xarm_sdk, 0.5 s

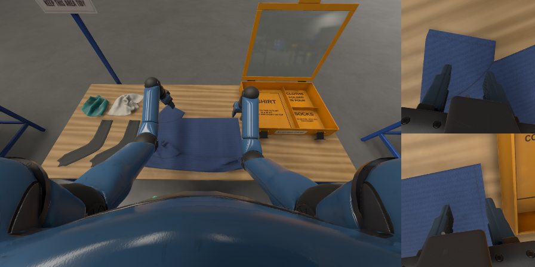R 625 -237 121, 20 0 -98, -1 -100 0, 50. L 709 208 123, 26 -17 -95, -54 -84 0, 50. Base. Head 0 60. Camera 98 0 800, 50 0 -87, 0 -100 0
right.set_servo_cartesian([625.3, -237.0, 121.3, 180.0, -11.7, -0.3])
right.set_gripper_position(452)
left.set_servo_cartesian([709.5, 208.3, 122.6, -180.0, -18.0, -32.8])
left.set_gripper_position(449)
base.move(0.0, 0.0, 0.0)
head.move(0.1, 60.1)

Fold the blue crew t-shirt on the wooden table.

right.set_servo_cartesian([624.8, -236.7, 121.8, 180.0, -11.8, -0.3])
left.set_servo_cartesian([709.0, 208.6, 122.9, -179.9, -18.0, -32.8])
base.move(56.0, -0.2, 0.1)
head.move(0.2, 60.0)
